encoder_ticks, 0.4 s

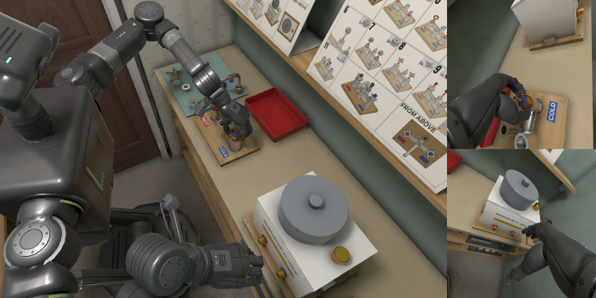R joints 88 82 -59 138 -102 86 -125, 362 -294 236, 0 0 -100, 100 0 0, 96, tips 15 -12 123, 21 106 124, 4 106 125, -13 107 122, -28 104 102. L joints 103 53 -109 117 65 -48 44, 471 154 100, -1 0 -100, -86 51 1, 36, tips 15 -21 124, 23 -72 125, 7 -72 126, -10 -40 66, -21 -39 60. Torso joints 257. Base. Camera 347 -406 834, 8 56 -82, 99 -17 -2
3046,2981,1378,3623,883,3030,630,96,15,-12,123,21,106,124,4,106,125,-13,107,122,-28,104,102,3222,2653,812,3381,2785,1499,2552,36,15,-21,124,23,-72,125,7,-72,126,-10,-40,66,-21,-39,60,257,0,0,2048

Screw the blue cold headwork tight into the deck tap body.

3046,2981,1379,3623,884,3030,629,96,15,-12,123,21,106,124,4,106,125,-13,107,122,-28,104,102,3200,2520,841,3413,2638,1117,3183,36,15,-22,124,23,-72,125,7,-72,126,-10,-40,66,-21,-39,60,257,0,0,2048
